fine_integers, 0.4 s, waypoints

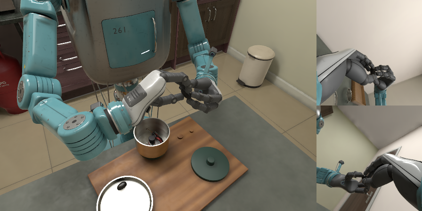R 536 -46 331, 0 89 -45, 0 45 89, 8, tips 16 34 125, 24 57 126, 6 57 126. L 537 -25 318, 7 -89 45, -99 -3 10, 21, tips 16 -28 124, 24 -63 126, 6 -64 126. Base. Camera 818 -258 633, -62 34 -70, 47 88 0
53598,-4553,33095,24,26779,16414,820,1562,3396,12462,2388,5685,12590,628,5746,12587,53653,-2479,31817,9317,-7667,13707,2084,1586,-2777,12397,2413,-6310,12578,647,-6411,12584,0,0,0

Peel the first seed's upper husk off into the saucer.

53736,-4817,33240,78,26759,16410,0,1491,4128,12257,2264,5121,12401,575,5261,12330,53533,-2555,31843,9291,-7685,13689,623,1558,-3252,12315,2293,-5741,12411,650,-5938,12405,-3,4,0
